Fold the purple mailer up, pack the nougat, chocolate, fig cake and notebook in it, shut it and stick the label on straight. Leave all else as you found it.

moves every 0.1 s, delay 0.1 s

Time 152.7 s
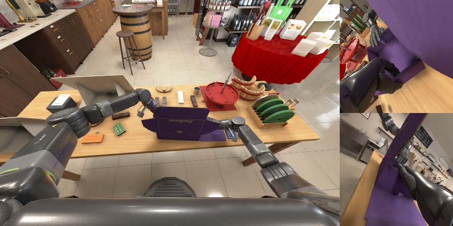C552 R543662343442582503421443521028t554605573i527643597m504653602r482645597l461625583e594615267 L480651353488599501402488513013t516469625i523439626m507441625r491460564l479460558e408584306 E500552

Rt501498503l498498503
Rl498496505
Rl497496505
Rl497495506
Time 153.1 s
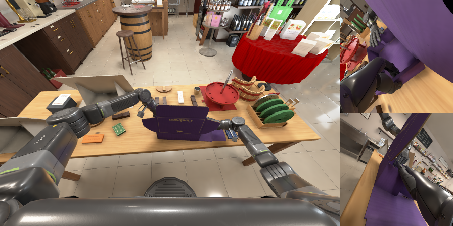C552 R543662344442581504421443521028t553605574i527643597m504653602r482645597l460626582e594615268 L480651353488599501402488513013t516469625i523439626m507441625r491460564l479460558e408584306 E500552

Rl497494506
Rl497494506 L499499500t501489496i499507497m499506497
Rt503497502l497494507 L498499500t503474490i498514495m499513494r499500498l500500498
L497499500t505462480i497520491m498519489r500500497
Rt505496502l498494507 L498499500t505462479i497519491m499517490r500500497l500500498
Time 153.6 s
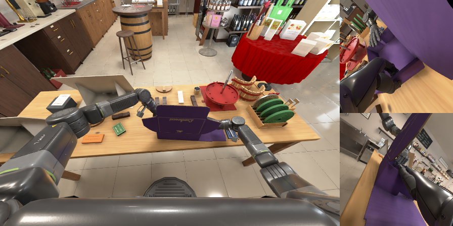C552 R543662344442581504421443521028t551605575i527643597m504653602r482645597l460625582e594615268 L479651353488599502402488513003t516463623i522444624m507445624r490460563l479460557e408584306 E500552

Rt505497502l498494506 L497499500i497520490m497518489r500500497l501499498
Lm497519489r500500497l501499498
R499510496t505498502l497494506 Ll500499498
Rl497494506 Lr500499497l500500498
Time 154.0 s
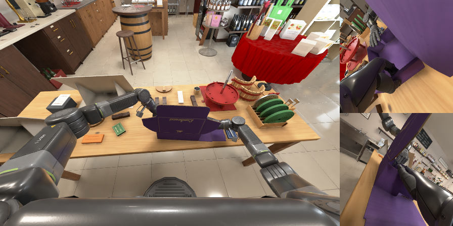C552 R543662344442581504421442521028t553605575i527643597m504653602r482645597l460623584e594615268 L479651353488599501402488513003t516462623i524444624m506445624r490460559l479459554e407584306 E500552

Rt505497502
Rt506496502l498493507 L498500500l500499498
Rt506497501
Lr499499499l500499498
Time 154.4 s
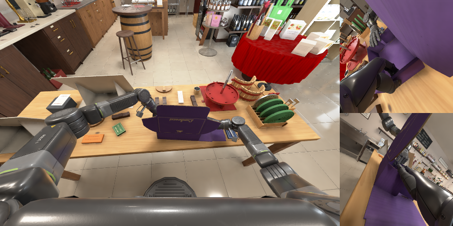C552 R543662344442581504421442521029t554604575i527643597m504653602r482645597l460623585e594615268 L479651353488599501402488513003t516462623i524444624m506445624r490459557l478459552e407584306 E500552

Rt506497501
L498500500t505467482i496517492m498517490r500499499
L498502500t504472487i497515494m499515492r500499499
L498505500t503476489i498514494m498513493
L498508501t504479491i500513495m500512493e501500500
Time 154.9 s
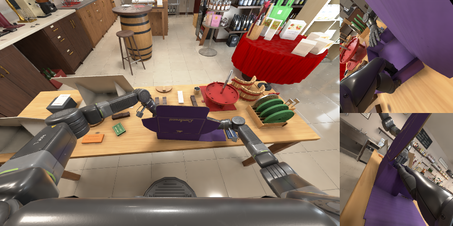C552 R543662344442581505421442521029t557604574i527643597m504653602r482645597l460622585e594615268 L479651353488599501402488513003t516462623i522443625m503445624r490457556l478458551e408584306 E500552

L498510501t504480492i499512495m503510494
Rt503497502 L497512500t503482493i499511496m501510495
L497515499t501482493i498509496m499509496
L496518500t500481492i498507497m500506498
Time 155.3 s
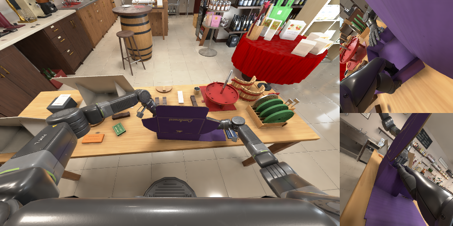C552 R543662344442581504421442521029t555604574i527643597m504653602r482645597l460622586e594615269 L479653354489599502401489513003t517464624i523445624m505446622r490457556l478458551e408585307 E500552

Rt503498502 L495519500t500481493
Rt504498502 L495520500i499506498
Rt503498502 L495520500
Rt503497502l499495505 L495521500
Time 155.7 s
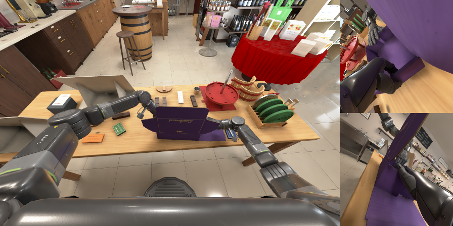C552 R543662344442581504421443521029t556604574i527643597m504653602r482645597l460621587e594615269 L479654354489599503402488513004t517465624i523446623m506447622r490457554l478458550e409586307 E500552

Rl499496505 L494521500t500481493m499504499
hold
Rt503498502l498496504 L494520499498499500500i499505499
Rt506497502l498493507
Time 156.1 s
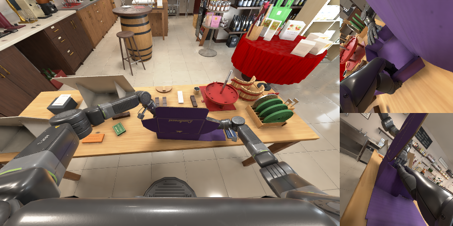C552 R543662345442581504421442521029t555604574i527643597m504653602r482645597l461623586e593615270 L479655355488599504402488513004t517466624i523446623m505447622r490457553l478458550e409586307 E500552

Rt505497502
Rt503497502l498495505
Rl498497503
Rt502498502l497497503
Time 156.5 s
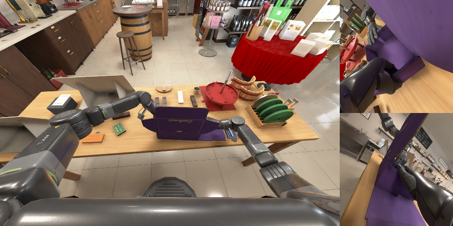C552 R543662345442581504421442521029t556604574i527643597m504653602r482645597l461622587e593615270 L479655355488599504402488513004t517466624i523446624m505447622r490457553l478458550e409586307 E500552

Rt502498502l497497503
Rl497495505 L494518499t501475490i499507497m500506497r500500503l500500501
Rt503497502 L494516499t503462481i498514493m500512493
Rt502498503l497494505 L495514499t504459478i497516492m499514492
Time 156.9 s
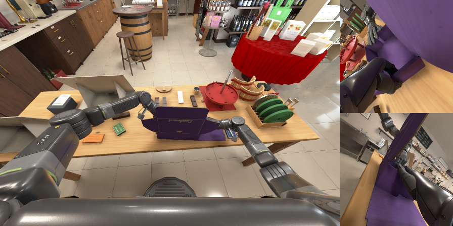C552 R543662345442581504421442521029t555604574i527643597m504653602r482645597l461623586e593615269 L479655355488599504402488513003t517466624i524447624m506448622r490457553l478458551e409586307 E500552

Rt505497503 L496510499t504458477
Rt504497503l497496503 L498506499
Rt502497503l497498501 L499504499i497516492
Rt504497502l497499501 L499503499
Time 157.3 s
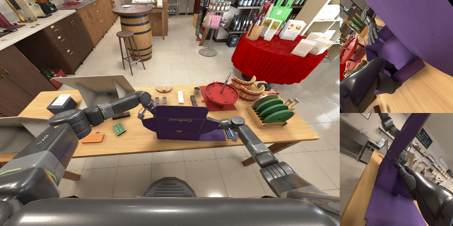C552 R543662344442581504421443521029t556604574i527643597m504653602r482645597l460621586e594615268 L479655354488599503402488513003t517465624i522446624m508447623r490457554l478458551e409586306 E500552

Rt503497503
Rl498498502
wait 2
Rt503497503
R499506497l498497503
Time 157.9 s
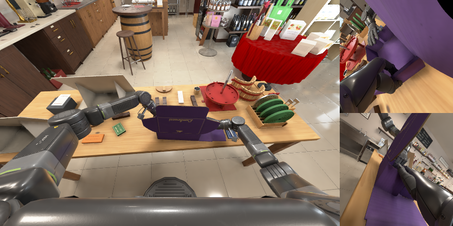C552 R543662344442582503421443521029t556604574i527643597m504653602r482645597l460622585e594615268 L479655354488599503402488513003t517465624i522446624m508447623r490457554l478458551e409586306 E500552

R499503497
R501495498499500498500t503496503l499497503
R507486499500499497500
R521476501501498493500t502498501
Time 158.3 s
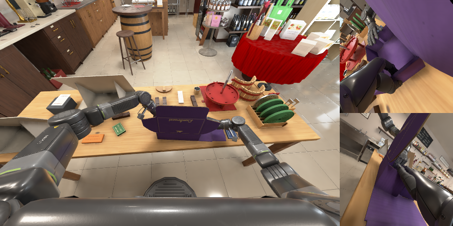C552 R544661343444583503420444522032t558601577i527643597m504653602r482645597l459620588e596614267 L479654353488599503402488513003t517465624i522446624m508447623r490457554l478458551e408586306 E500552

R534469503502497489500t498502498l501503498 L499503499
R543468504502497485500t497503497l502503497e531471503
R545471505503497483500t497503498e529469504
R538477504503497485500l500502498 Lm496516491
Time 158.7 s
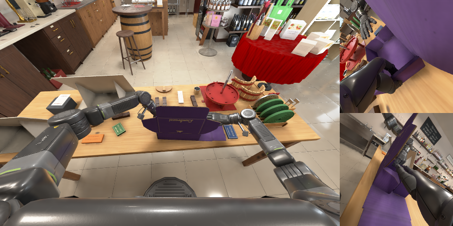C552 R555651344455589503412455518031t557602576i527643597m504653602r482645597l459623586e604607267 L479655353488599503402488513003t518465624i522446624m508447623r490457554l478458551e408586305 E500552

R527483503502497490500l500502497
R513491501500498495500
R504496501500499498500
R500499500500500499500
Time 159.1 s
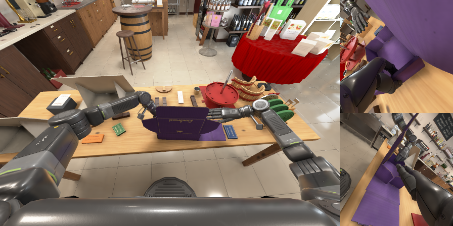C552 R568644345469595504406469513029t555604575i527643597m504653602r482645597l461621588e610599268 L479655353488599502402488513003t517465624i522446624m508447623r490457554l478458551e408586306 E500552

R499499500
hold
Rt503498500i499499501m500499501l499501499
Rt519481511i496491510m499481514r501491509
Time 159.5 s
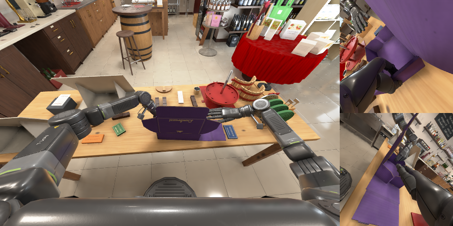C552 R568644346469595504406469513029t556603575i526643598m504653602r482645597l461621588e610599268 L479655353488599502402488513003t517465624i522446624m508447623r490457554l478458551e408586306 E500552

Rt522453530i492478519m499429521r502453524l502480513
Rt500425544i491469522m501400488r506410505l511439513
Rt456411539i493472516m503419459r507412464l517422482
Rt441430520m502464458r505448449l513445460
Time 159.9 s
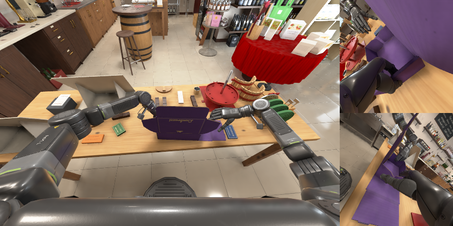C552 R568644346469595504406469513038t561529620i517612621m505551598r488554603l469558598e610599268 L479655353488599502402488513003t517465624i522446624m508447623r490457554l478458551e408586306 E500552

Rt459459503l510481462
Rt484482497m500498493l504499483
Rt492494498m500500495r500500495
Rl501500498
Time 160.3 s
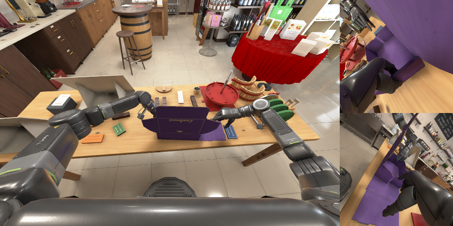C552 R568644346469595504406469513071t519488623i515606624m506543577r490540569l479539560e610599268 L479655353488599502402488513003t517465624i522446624m508447623r490457554l478458551e408586306 E500552

Rr500500498
Rr500500499
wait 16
Lt504459477m497516490
hold
hold
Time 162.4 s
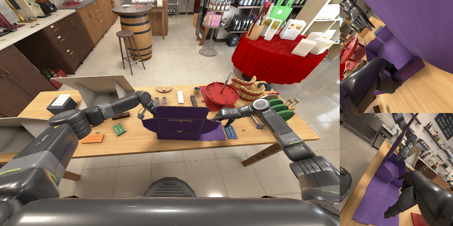C552 R568644346469595504406469513071t515488623i515606624m506544575r490540566l479539559e610599268 L479655353488599502402488513003t517465624i522446624m507447623r490457554l478458551e409586306 E500552

hold
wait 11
Lt503460477i497517491
hold
hold
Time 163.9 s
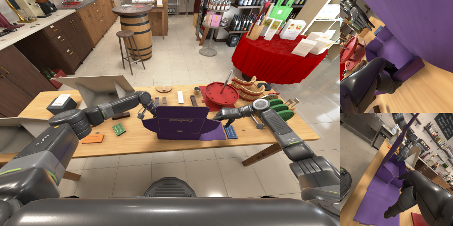C552 R568645346469595504406469513071t515488623i515606624m506544575r490540566l479539559e610599268 L479655353488599502402488513003t518465624i526446624m506447623r490457554l478458551e409586306 E500552

hold
hold
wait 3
L499501498t502459477i492517491m499514491
L498500498
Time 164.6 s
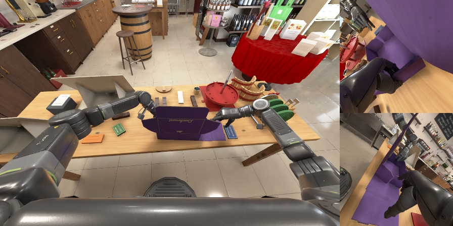C552 R568645346469595504406469513071t515488623i515606624m506544575r490540566l479539559e610599268 L479655353488599503401488512003t518465624i528447624m506448623r490457554l478458551e408586305 E500552

R499496499 L497499498
R499492499 L494498498
R496483499 L486498496
R490475499 L476498495500499500500
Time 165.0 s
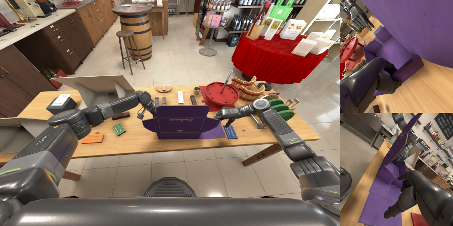C552 R568643345469595504406469514071t515488623i515606624m506544575r490540566l479539559e610599268 L478655353488599502402488513003t517464624i522445624m505447623r490457555l478458551e408586305 E500552

R480478498500499500500 L468499494500498500500
R471486497 L464499493499498500500e475495488
R464495497500498500500 L463499492499498500500e474494487
R462497498500498500500 L463499492500498500500e475494486
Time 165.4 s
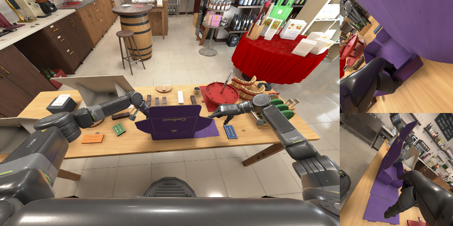C552 R560636345470595504406469513071t515488623i515606624m506544575r490540566l479539559e610599269 L466654350488599501401488510003t518464624i522445624m505447623r490457555l478458551e397584299 E500552

R462499498500498500500 L467499493500498500500t502461478m499516490r500500501
R465499498 L472499495
R471500498500499500500 L483499496
R479498499 L492499497t501461478m498515491
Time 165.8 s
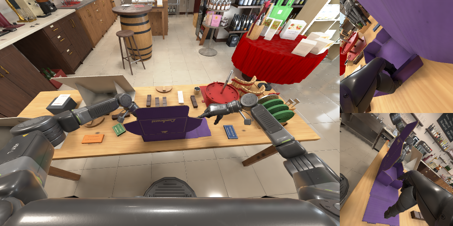C552 R547636345470595503405470511071t515488623i515606624m506544575r490540566l479539559e607601271 L455654348488599501401488508003t518464624i522445624m506447623r490457555l478458551e391583295 E500552

R490499499500499501500 L498499499
hold
Lm497514492
hold
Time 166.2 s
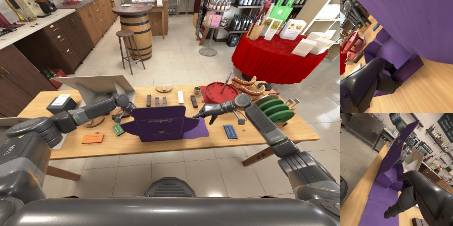C552 R542636344469595502405469509071t515488623i515606624m506544575r490540566l479539559e605602272 L452654348488599501401488508003t518464624i522445624m508447623r490457555l478458551e389583294 E500552

hold
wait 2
R499499499
hold
hold
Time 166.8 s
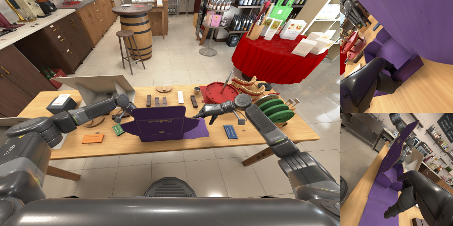C552 R542636344469595502405469509071t515488623i515606624m506544575r490540566l479539559e605602272 L452654348488599501401488508003t518464624i522445624m509447623r490457555l478458551e389583294 E500552

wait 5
R501500500500500499500t500506502i500492502 L500501499
R502502501t500512502i500487502 L500503499
R503506503500499498500t500515500i500484497 L499506499
R504509504500498497500i500488493 L499508499
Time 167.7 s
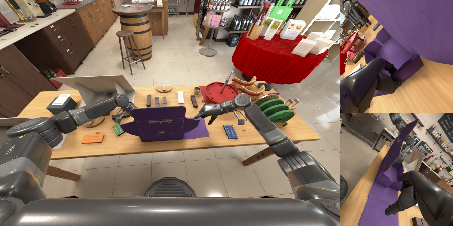C552 R542636345470595502405470509057t515497625i515595626m506544575r490540566l479539559e605602273 L452655348488599501401488508003t518465624i522445624m508447623r490456555l478458551e389583294 E500552

R505510505500498496500t500507494i500490486 L499509500
R505510506500499496500t500508489i501489486
R504510506500499496500t500510484i500495492 Lt504459477i498517492m496515492
R504511506500499497500t500510487i500497496
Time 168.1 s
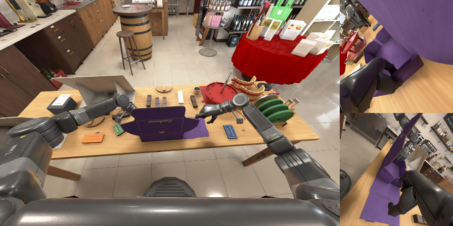C552 R544641348475597502403475507033t516512614i516577609m506544575r490540566l479539559e603602276 L452655349488599502401488508003t518465624i522446624m508447623r490456555l478458551e390583295 E500552

R505510507500498497500t500505493i500498498
R505510507500498496500t500503498
R505510507500499496500t501505499i501495499m500500498r500500499l500500499
R504511506500499496500t500501500i500499500m500500499l500500501
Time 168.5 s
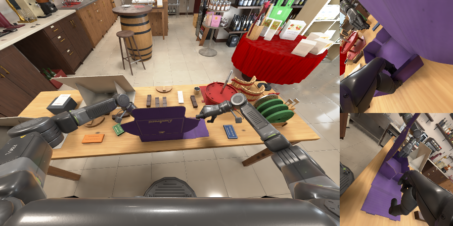C552 R546645350479598501402479505027t516518607i516575607m506544575r490540566l479539559e602602278 L452655349488599502401488508003t518465624i522446624m508447623r490456555l478458551e390583295 E500552

R505510506500499497500l500500501
R505510507500498497500
R505511506499498496500i500501500
R504511506499498496500
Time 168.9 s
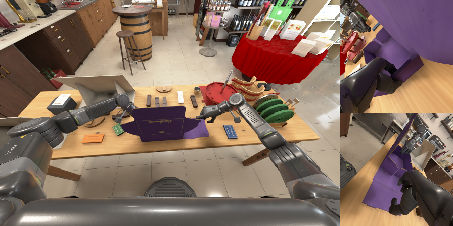C552 R549649352483599501401483503025t516519607i516575607m506544574r490540566l478539560e600602281 L452655349488599502401488508003t518465624i522446624m508447623r490456555l478458551e390583295 E500552

R505513506500499496500
R506516505500500496500
R507522503500500496500
R507525502500500497500
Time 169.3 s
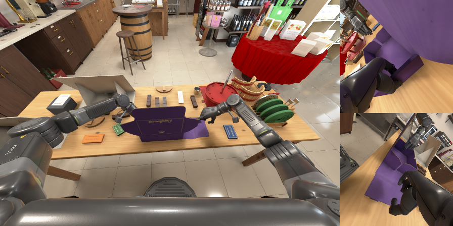C552 R552657354489599500401489502026t516519607i516575607m506544574r490540566l478539560e597602283 L452655349488599502401488508003t518465624i522446624m508447623r490456555l478458551e390583295 E500552

R505526502
R503523501500500499500
R501517501
R500509501
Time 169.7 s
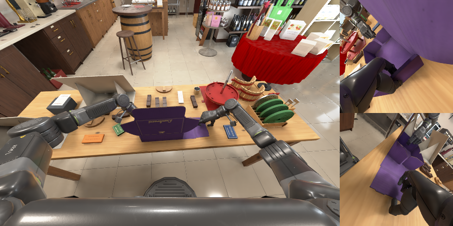C552 R553666354491600500400491502026t516519607i516575607m506544574r490540566l478539560e594605284 L452655349488599502401488508003t518465624i522446624m508447623r490456555l478458551e390583295 E500552

R499504501
hold
hold
R497500500
R494500500
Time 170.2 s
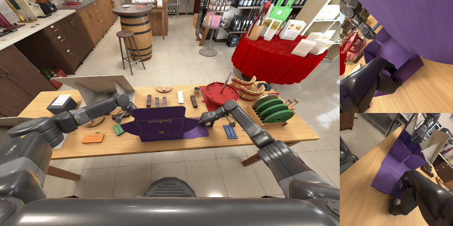C552 R553667354491600500400491502026t516518606i516575607m506544574r490540566l478539560e593605284 L452655349488599502401488508003t518465624i522446624m508447623r490456555l478458551e390583295 E500552

R491500500t501500500
R491500500e500499501
R493500500500500503500
R494499500500500507500
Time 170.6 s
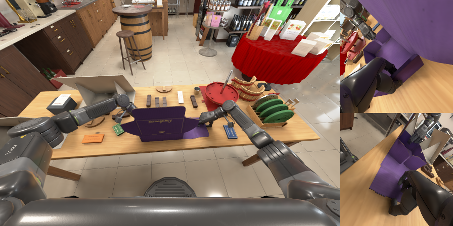C552 R551667354492600500400492502027t516517607i516575607m506544574r490540566l478539560e593605284 L452655349488599502401488508003t518465624i522446624m508447623r490456555l478458551e390583295 E500552

R495498500500500512500
R496496500500500514500t501503499
R495492500500499511500
R493486500t501504498
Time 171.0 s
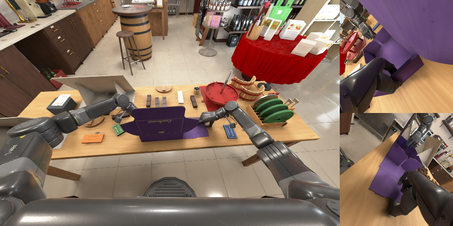C552 R550665354479598501402479502028t516516607i516575607m506544574r490540566l478539560e592605284 L452655349488599502401488508003t518465624i522446624m508447623r490456555l478458551e389583295 E500552

R489479500t500505498
R485474499
R481475499t499506497
R480479499t499506497
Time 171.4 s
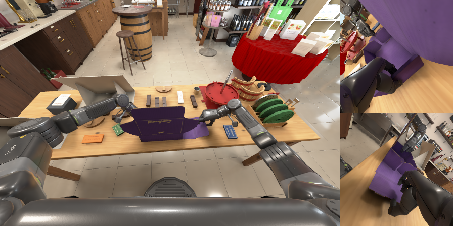C552 R549658354475597501403475501028t517516607i516575607m506544574r490540566l478539560e594605283 L452655349488599502401488508003t518465624i522446624m508448623r490456555l478458551e389583295 E500552

R483488499499500502500
Rt500505498
R492502500
hold
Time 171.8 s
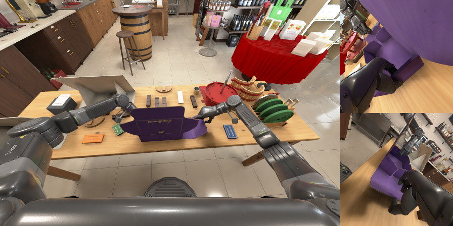C552 R545652354475597501403475502024t517520605i516575607m506544574r490540566l478539560e596604283 L452655349488599502401488508003t518465624i522446624m508448623r490456555l478458551e389583295 E500552

Rt499501500
hold
R497505500t498500501
R508508501t498499501
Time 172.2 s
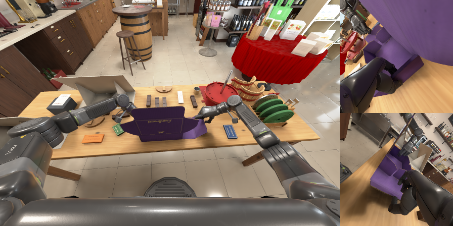C552 R545652354475597501403475502023t517521605i516575607m506544574r490540566l478539560e596604283 L452655349488599502401487508003t518465624i522446624m508448623r490456555l478458551e389583295 E500552

R518511502t498499501
R522513503t499499501
R520517502t500498500
R511523501
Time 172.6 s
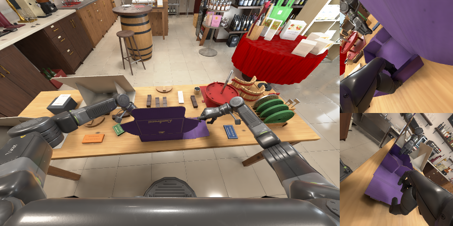C552 R553656354474597500403474502024t515520606i516575607m506544574r490540566l478539560e596604283 L452655349488599502401488509003t518465624i522446624m508447623r490456555l478458551e390583295 E500552

R501524501t501499500
R492518501
R488509500
R487498499
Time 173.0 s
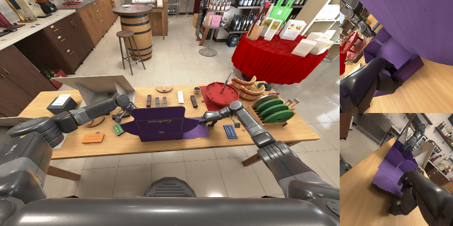C552 R552664354474596500404474502026t516519606i516575607m506544574r490540566l478539560e592606284 L452655349488599502401488508003t518465624i522446624m508448623r490456555l478458551e390583295 E500552

R488489499
R489482500e508497497
R488479500
R488478500
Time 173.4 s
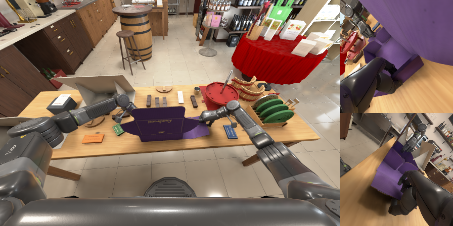C552 R548660354474597500403474502026t516518606i516575607m506544574r490540566l478539560e594605283 L452655349488599502401488508003t518465624i522446624m508448623r490456555l478458551e390583295 E500552

R486478499
R482476499
R478473499
R475471499
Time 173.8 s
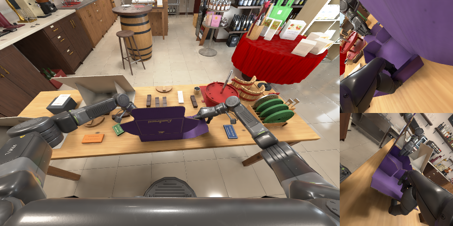C552 R542650353474597500403474502026t516518606i516575607m506544574r490540566l478539560e596604283 L452655349488599502401488508003t518465624i522446624m508448623r490456555l478458551e390583295 E500552

R472471499t499501500
R470472499
R468475498500500500500
R466478498
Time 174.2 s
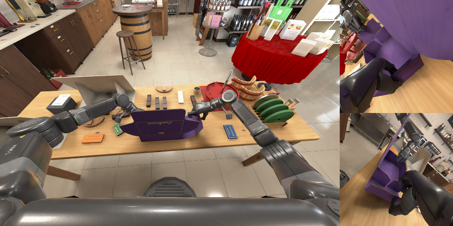C552 R532640352474597500403474502026t516518606i516575607m506544574r490540566l478539560e595603284 L452655349488599502401488508003t518465624i522446624m508448623r490456555l478458551e390583295 E500552

R465481498
R464485498
R462489498
R461493498
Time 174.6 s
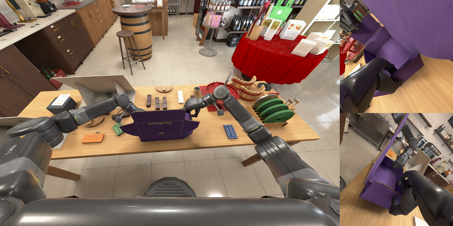C552 R517632351474597500403474502025t516519606i516575607m506544574r490540566l478539560e589603289 L452655349488599502401488508003t518465624i522446624m508448623r490456555l478458551e390583295 E500552

R463497498t501500500e483501510
R471500499
R481501499
R491501500
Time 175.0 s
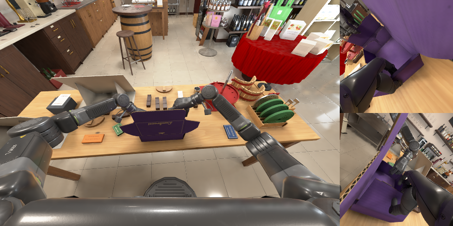C552 R504631350474597500403474501025t516519606i516575607m506544574r490540566l478539560e583604292 L452655349488599502401488508003t518465624i522446624m508447623r490456555l478458551e390583295 E500552

R497500500
hold
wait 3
R501501501
R501501502
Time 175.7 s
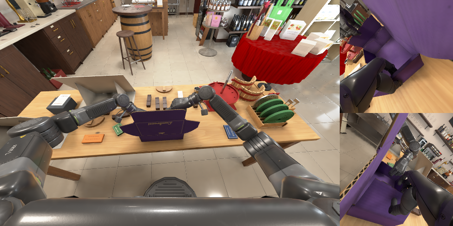C552 R502631350474597500403474502026t516519606i516575607m506544574r490540566l478539560e583604293 L452655349488599502401488508003t518465624i522446624m508447623r490456555l478458551e390583295 E500552

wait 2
Rm500500501
hold
R500498500t499500500
R498491498m501500501
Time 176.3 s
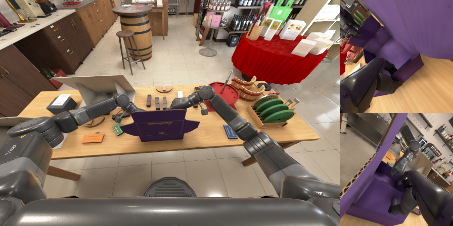C552 R502631351474597500403474502026t517519606i516575607m506544574r490540566l478539560e583604293 L452655349488599502401488508003t518465624i522446624m508447623r490456555l478458551e390583295 E500552

R495483495
R493478494m500500499
R493479494
R496487497
